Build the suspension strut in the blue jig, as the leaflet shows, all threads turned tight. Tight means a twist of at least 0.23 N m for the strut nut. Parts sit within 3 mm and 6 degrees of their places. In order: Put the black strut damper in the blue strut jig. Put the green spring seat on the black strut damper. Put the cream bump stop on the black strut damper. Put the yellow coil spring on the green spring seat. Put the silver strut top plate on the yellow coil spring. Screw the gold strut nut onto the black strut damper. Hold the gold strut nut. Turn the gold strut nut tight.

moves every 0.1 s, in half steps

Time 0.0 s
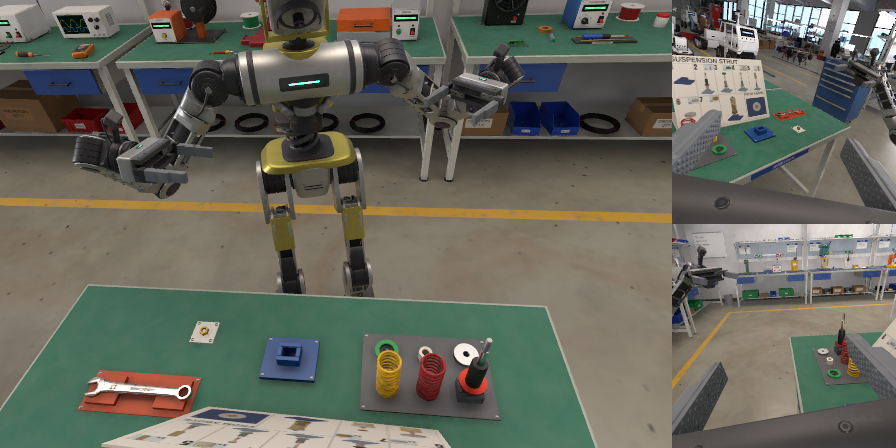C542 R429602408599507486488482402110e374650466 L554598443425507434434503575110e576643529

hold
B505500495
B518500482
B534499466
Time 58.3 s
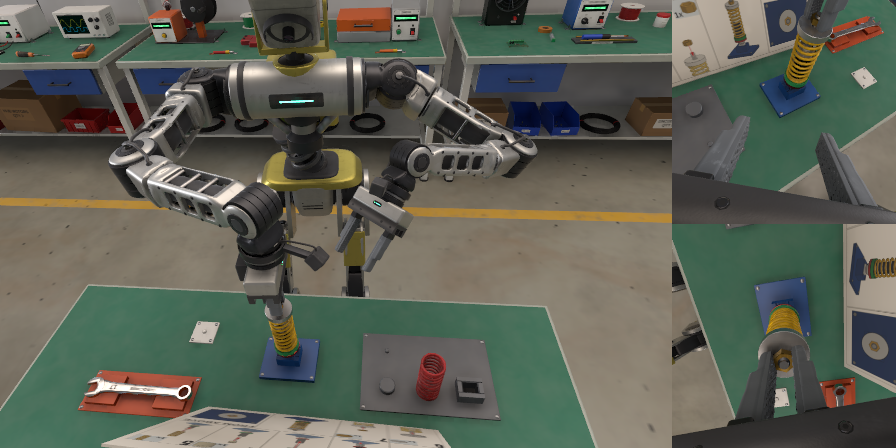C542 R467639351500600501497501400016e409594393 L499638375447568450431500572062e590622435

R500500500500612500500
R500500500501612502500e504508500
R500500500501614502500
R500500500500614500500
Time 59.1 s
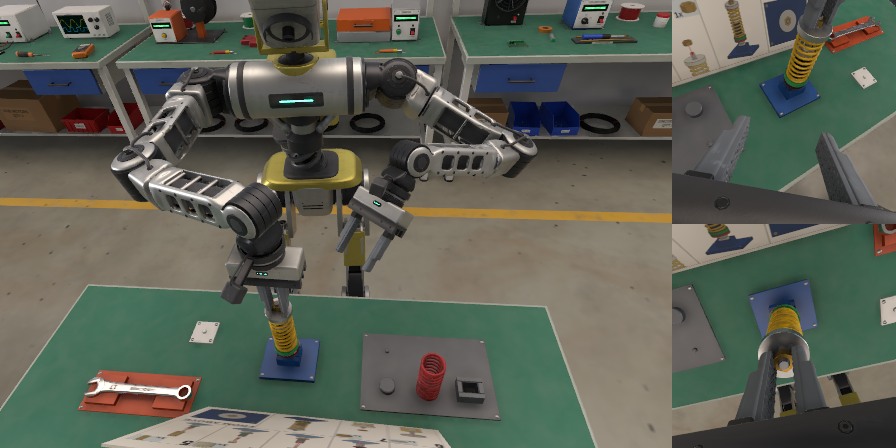C542 R467639351500600500403500523016e410596393 L499638375447568450431500572062e590622435

R500500500501614502500
R500500500500612500500e504514500
R501500502500612500500
R501500502501612502500
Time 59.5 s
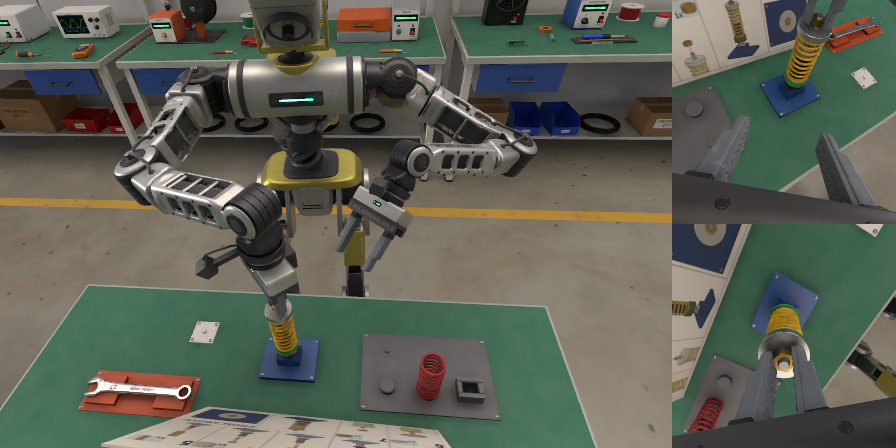C542 R467639351500600500443500582016e410598393 L499638375447568449431500572062e590621435

R500500500501610502500
R500500500500602500500
R498500501500586500500
R500500500500552500500
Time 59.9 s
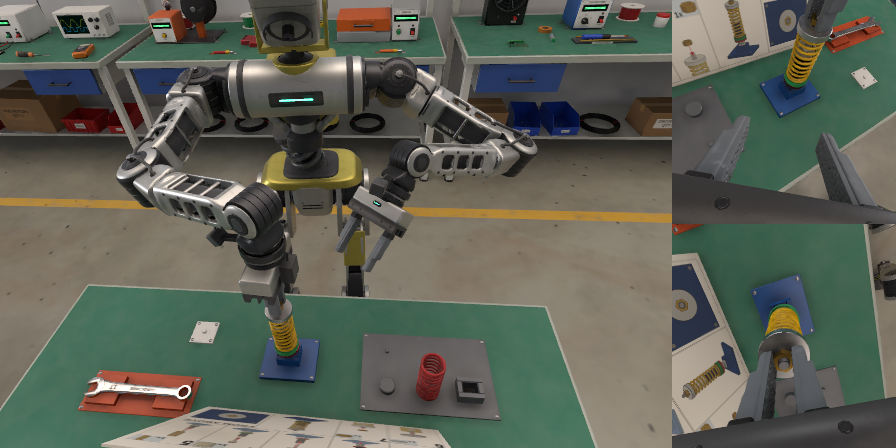C542 R467639351500600500524500597016e411599393 L499638375447568450431500572062e590621435

R500500500
hold
hold
R500500500500500500511
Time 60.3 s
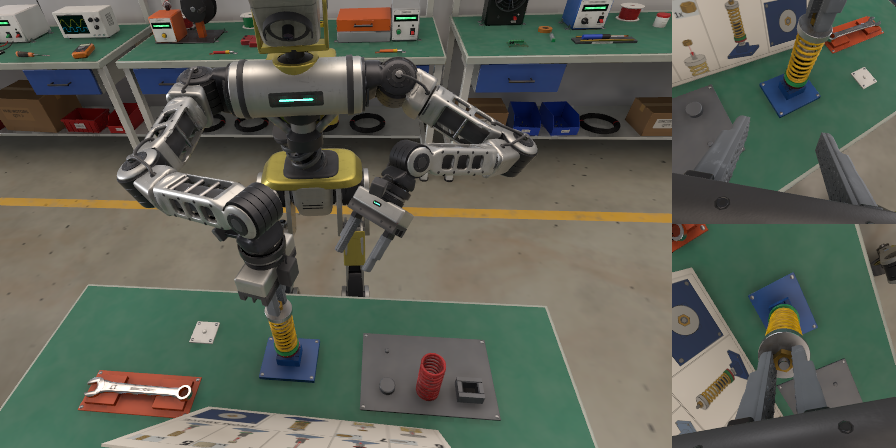C542 R467639351500600500532500595016e411599393 L499638375447568450431500572062e590621435

hold
hold
hold
R500500500500482500500
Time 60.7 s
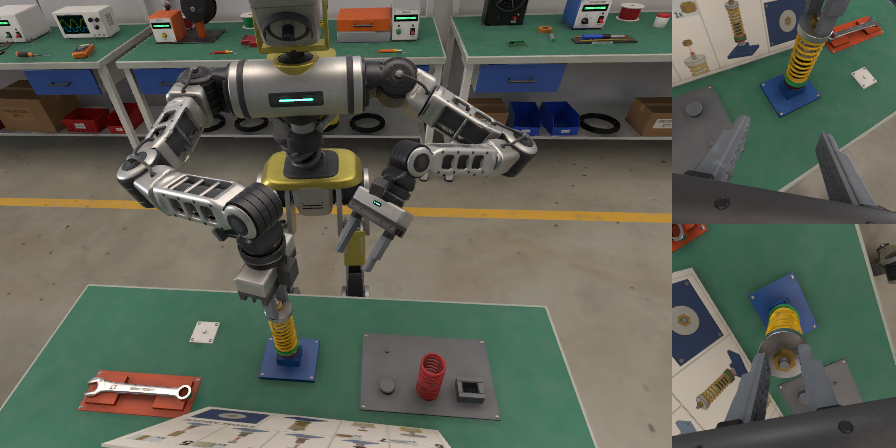C542 R467639351500600500531500595027e411599393 L499638375447568449431500572062e590621435

R500500500500448500500
R500500500500418500500
R500500500500398500500
R500498500500390500500
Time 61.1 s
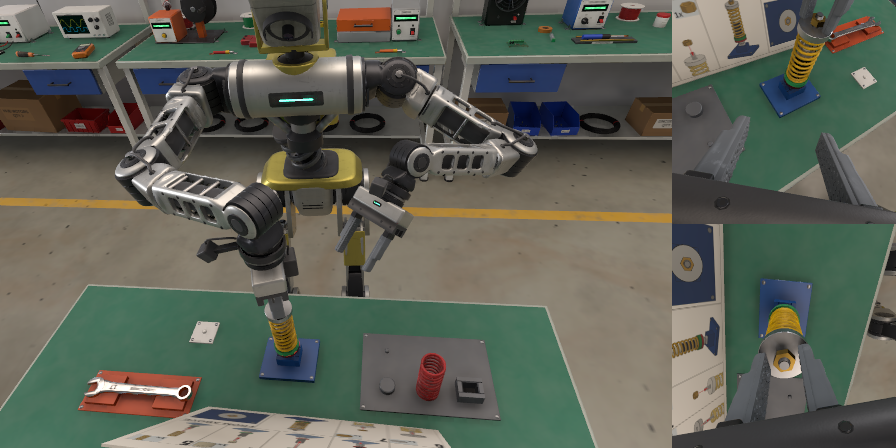C542 R467640351500600500468500595027e410598393 L499638375447568450431500572062e590621435

R500498500500388500500
R500500500502388499500
R500500500500388500500
R500500500500388500500
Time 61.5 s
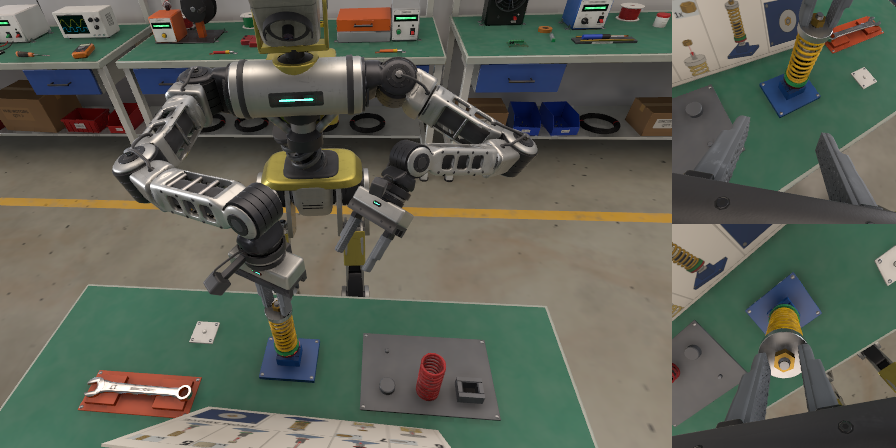C542 R467639351500600500408500540027e410596393 L499638375447568450431500572062e590621435

R500500500500386500500
R500500500500386500500
R500500500500388500500
R500500500502388499500
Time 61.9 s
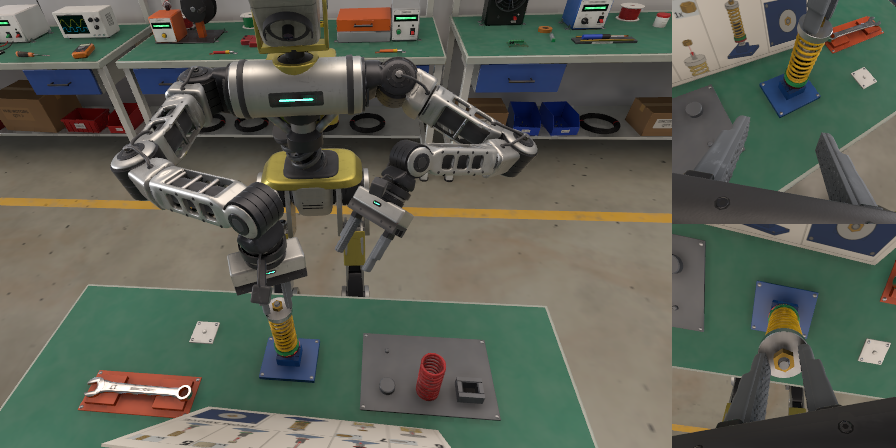C542 R467639351499600500409500459027e410595393 L499638375447568450431500572062e590621435

R500500500502388499500
R500500500499388498500
R500500500499386498500
R500500500500386500500
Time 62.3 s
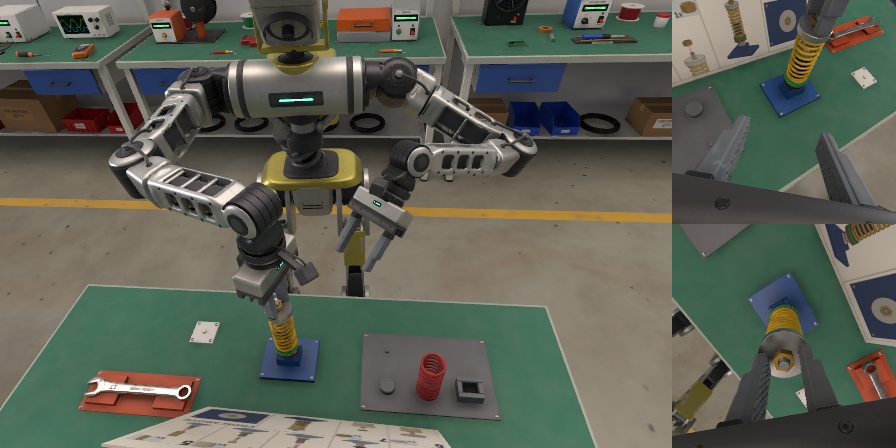C542 R467639351500600500470500405027e409594393 L499638375447568450431500572062e590621435

R500500500500388500500
R500500500500388500500
R500500500500388500500
R500500500502388499500
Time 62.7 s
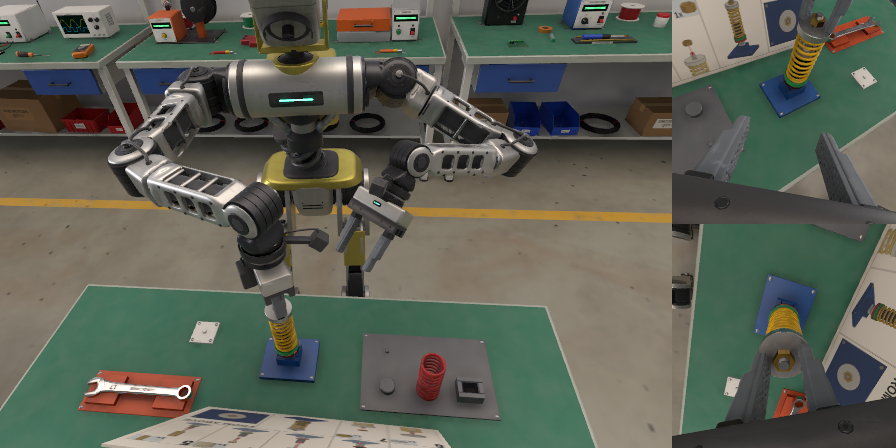C542 R467639351500600500550500414027e409593393 L499638375447568450431500572062e590621435

R500500500502386499500
R500500500500386500500
R500500500500388500500
R500500500500394500500
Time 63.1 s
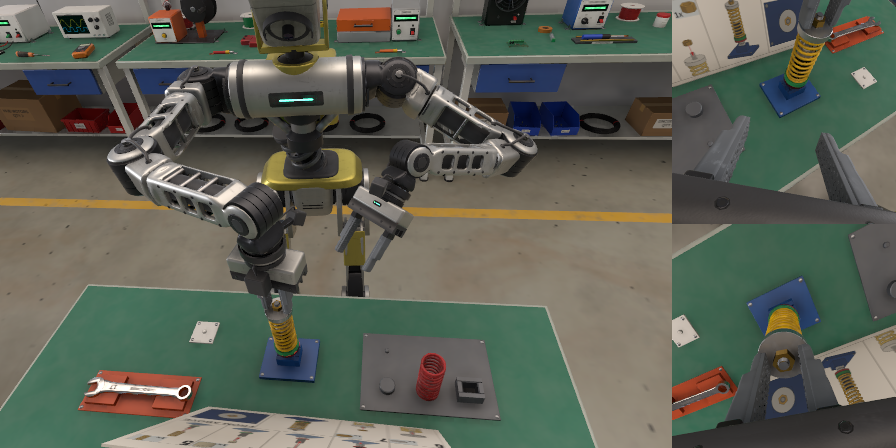C542 R467639351500600500598500479027e409592393 L499638375447568449431500572062e590621435

R500500500500404500500
R500500500500432500500
R500500500500468500500
hold
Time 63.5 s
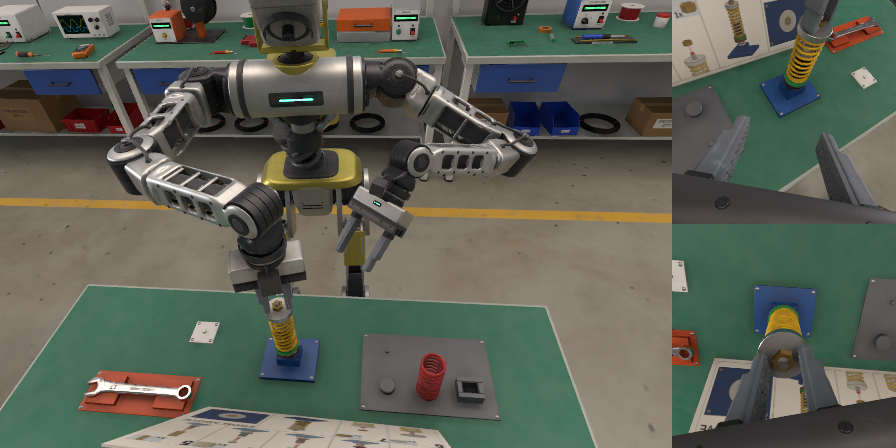C542 R467640351500600500598500520027e409592393 L499638375447568450431500572062e590621435

hold
R499500498500500500473
hold
R500500500
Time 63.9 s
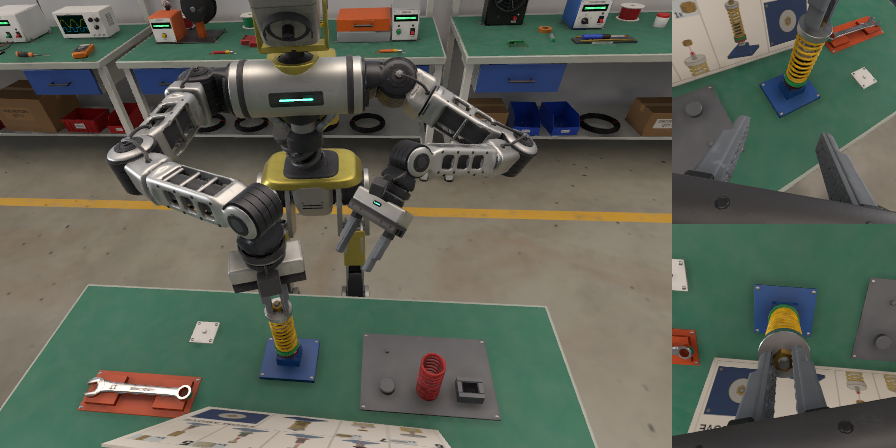C542 R467640351500600500598500520016e409592393 L499638375447568450431500572062e590621435

hold
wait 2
R500500500500536500500
R500500500500574500500
R500500500500596500500
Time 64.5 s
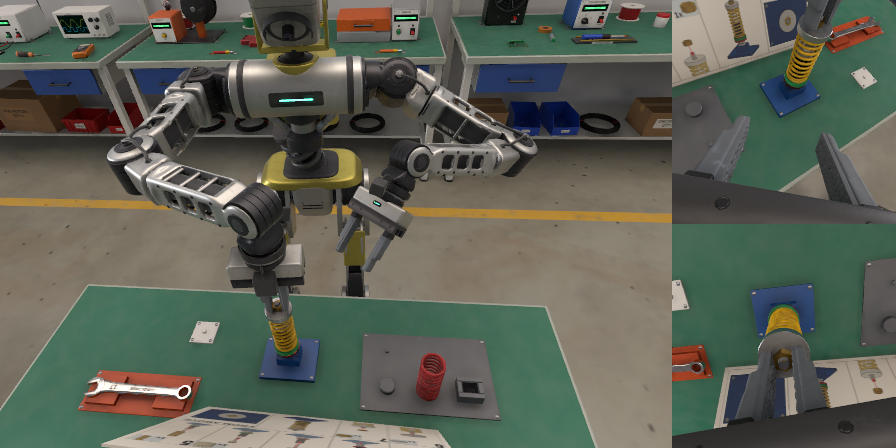C542 R467640351500600500600500494016e409592393 L499638375447568450431500572062e590621435

R500500500500606500500
R500500500500610500500e502508499
R500500500500612500500
R500500500500614500500
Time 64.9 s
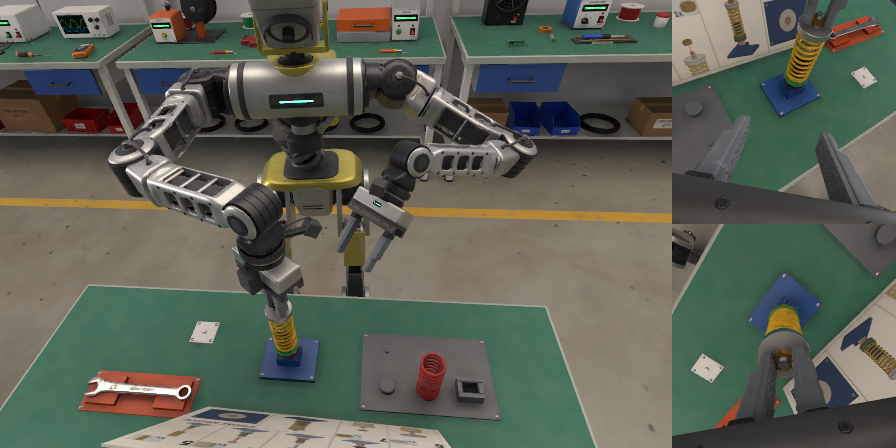C542 R467640351500600500565500424016e409593393 L499639375447569450431500572062e590622435

R500500500500614500500
R500500500500612500500
R500500500500612500500
R500500500500612500500
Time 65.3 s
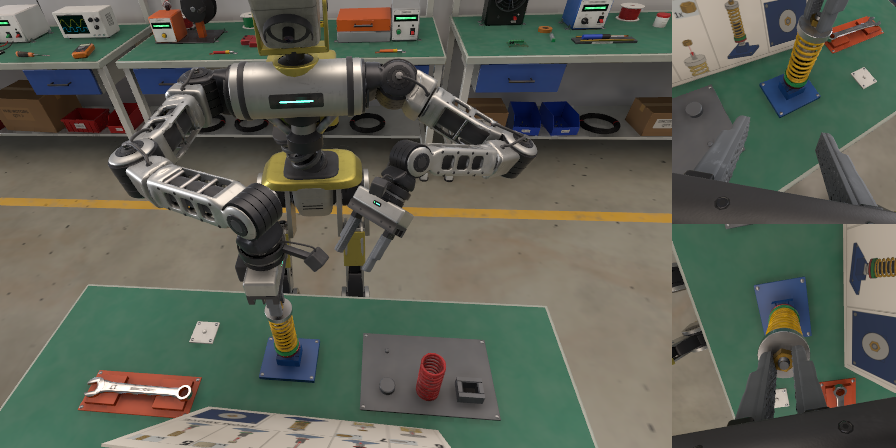C542 R467640351500600501497501400016e409594393 L499638375447568450431500572062e590622435

R500500500501612502500
R500500500501614502500e506508499
R500500500500614500500
R501500502498612501500
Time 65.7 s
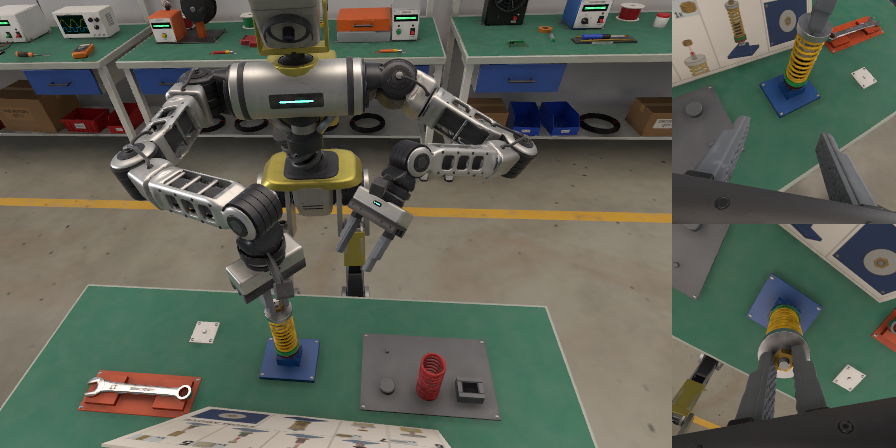C542 R467640351500600501417500444016e410595393 L499638375447568450431500572062e590622435

R500500500501612502500
R500500500501612502500
R500500500500614500500
R500500500500614500500
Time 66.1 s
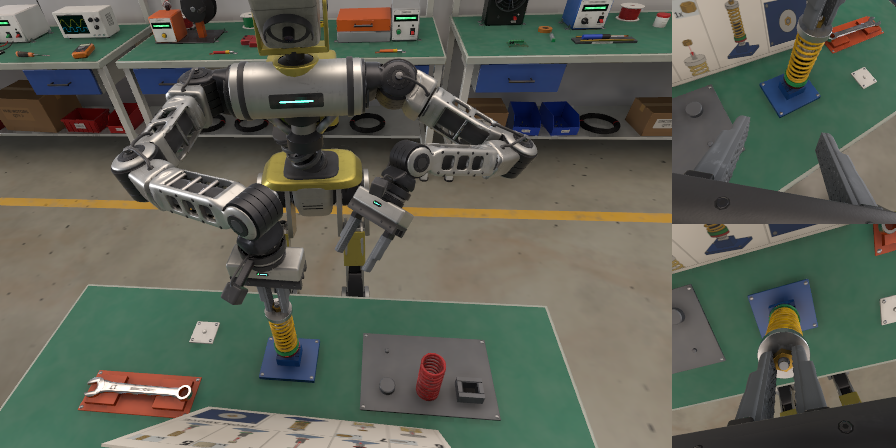C542 R467640351500600500401500513016e410596393 L499638375447568450431500572062e590622435

R500500500500612500500
R500500500501612502500e505512502
R500500500501612502500
R500500500500614500500
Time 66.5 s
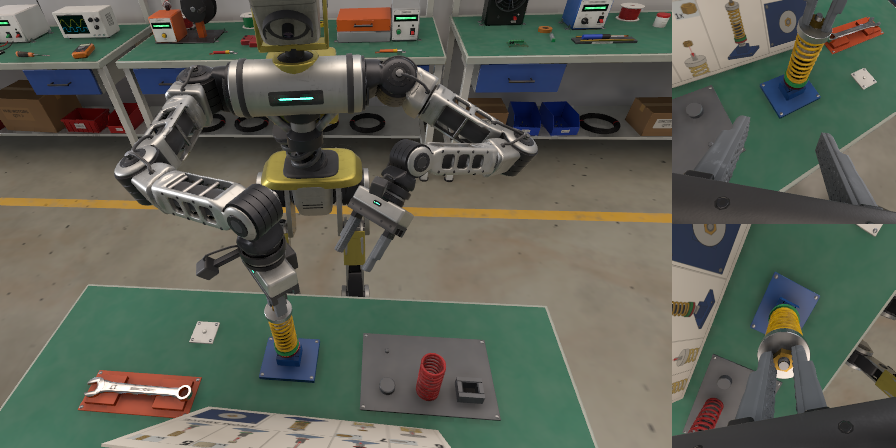C542 R467640351500600501452500588016e410598393 L499638375447568449431500572062e590621436

R501500502500612500500
R500500500500600500500
R500500500501584502500
R500500500500552500500
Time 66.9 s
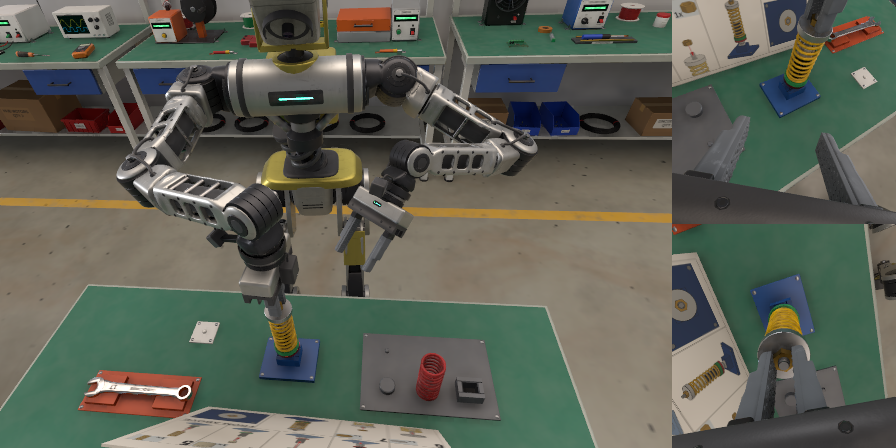C542 R467640351500600500524500597016e411599393 L499638375447568450431500572062e590621436

hold
hold
hold
R500500500500500500511
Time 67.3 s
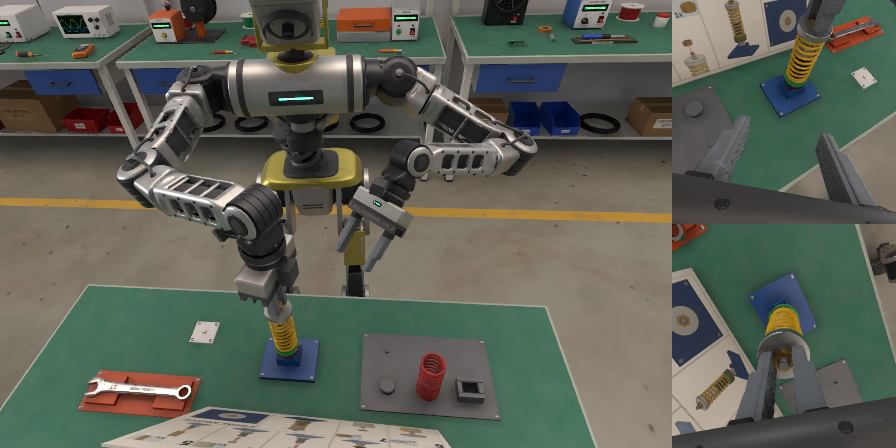C542 R467640351500600500532500595016e411599393 L499638375447568449431500572062e590621436

hold
hold
hold
R500500500500480500500
R500500500500448500500
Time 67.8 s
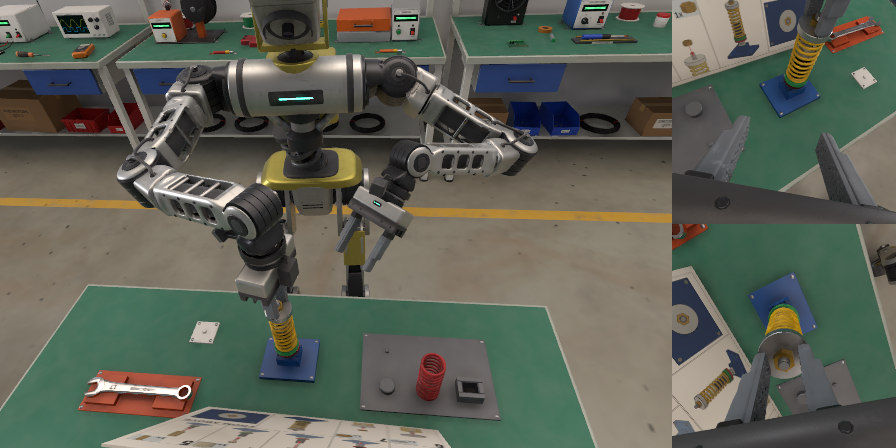C542 R467640351500600500527500596027e411599393 L499638375447568449431500572062e590621436

R500500500500418500500
R500500500500400500500
R500500500500390500500
R500500500500388500500
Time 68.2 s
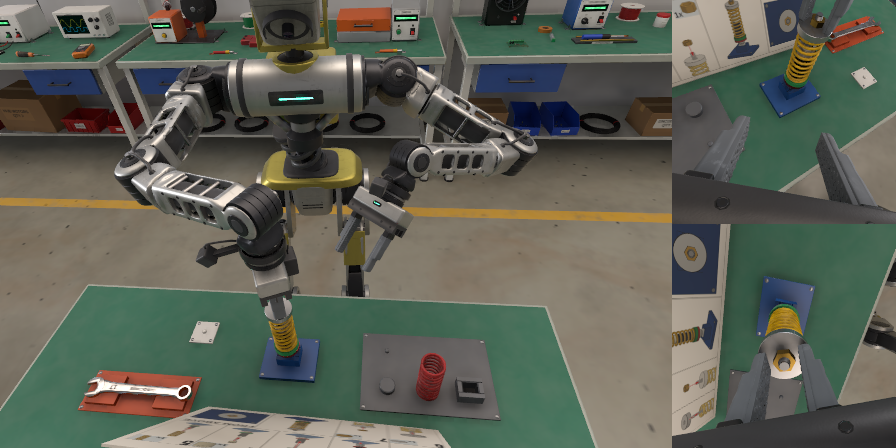C542 R467640351500600500459500591027e410598393 L499638375447568449431500572062e590621436

R500498500500388500500
R500498500500388500500
R500500500500386500500
R500500500502386499500
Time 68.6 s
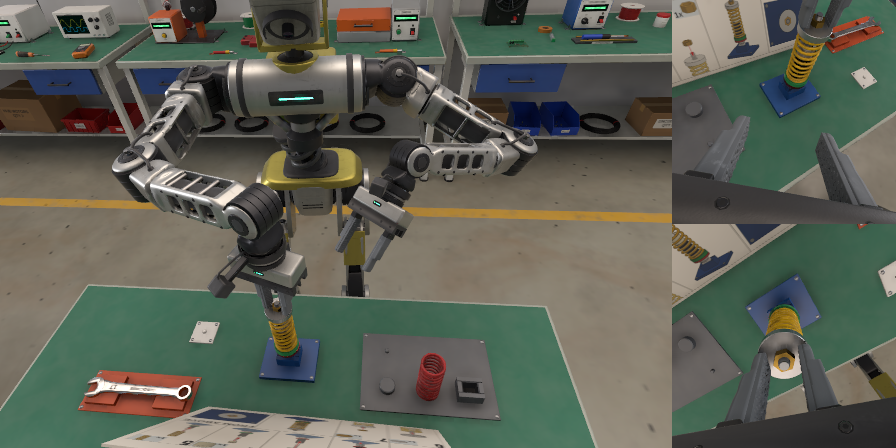C542 R467640351500600500409500541027e410596393 L499638375447568450431500572062e590621436

R500500500502388499500
R500500500500388500500
R500500500499388498500
R500500500499386498500
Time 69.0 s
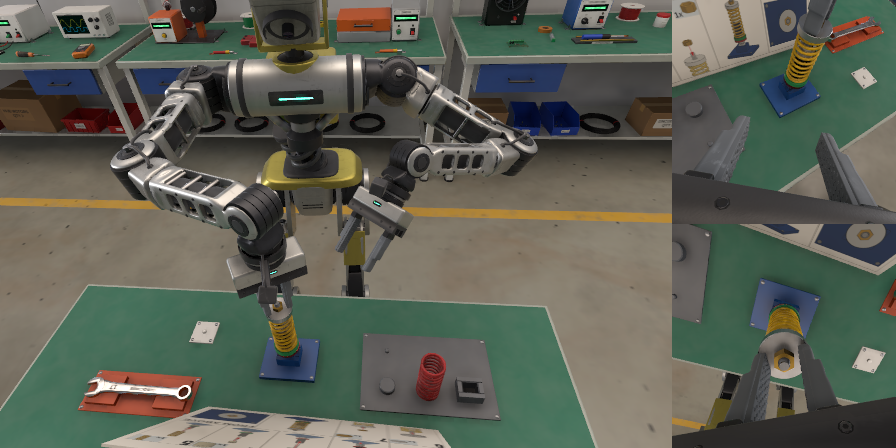C542 R467640351500600501413500450027e410595393 L499638375447568450431500572062e590621436

R500500500500386500500
R500500500500388500500
R500500500500388500500
R500500500500388500500
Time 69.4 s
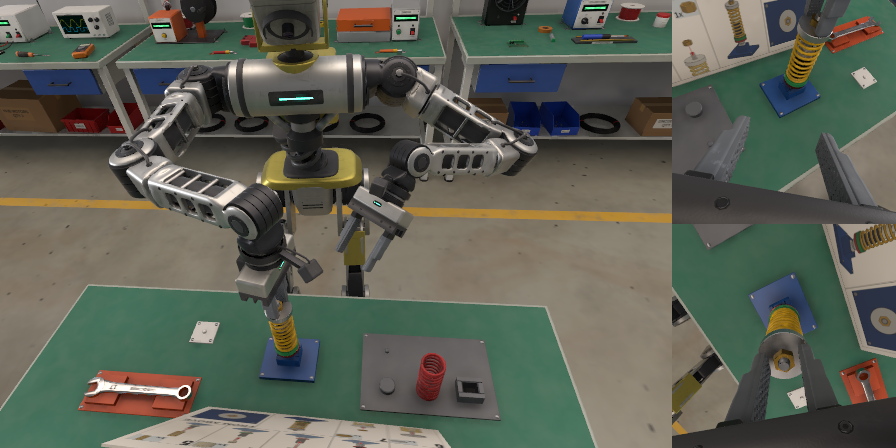C542 R467640351500600500480500402027e409594393 L499638375447568450431500572062e590621436

R500500500500388500500
R500500500502388499500
R500500500502386499500e502502499
R500500500500386500500
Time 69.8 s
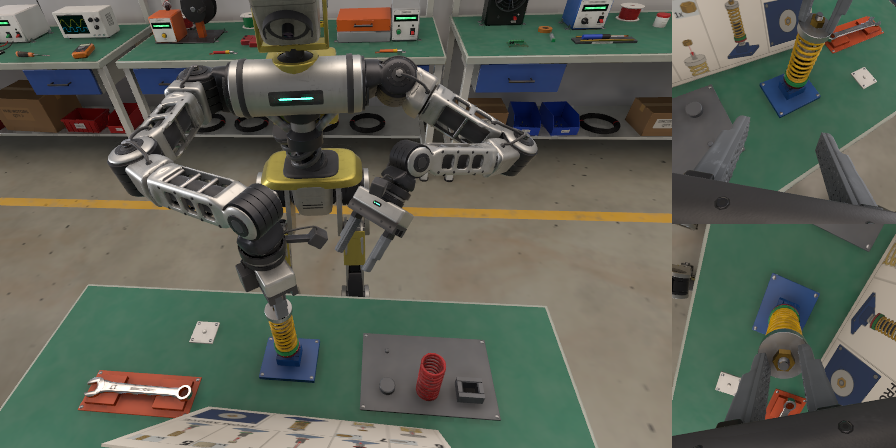C542 R467640351500600501559501419027e410593393 L499638375447568449431500572062e590621435

R500500500500388500500
R500498500500388500500
R500500500500394500500
R500500500500404500500
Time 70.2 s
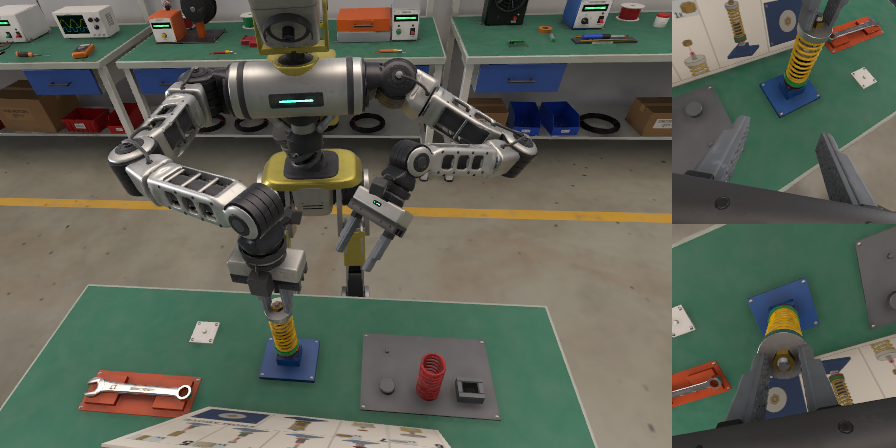C542 R467640351499600500599501488027e409593393 L499638375447568450431500572062e590622435

R500500500502432499500
R500500500502468499500
R500500500500492500500
hold
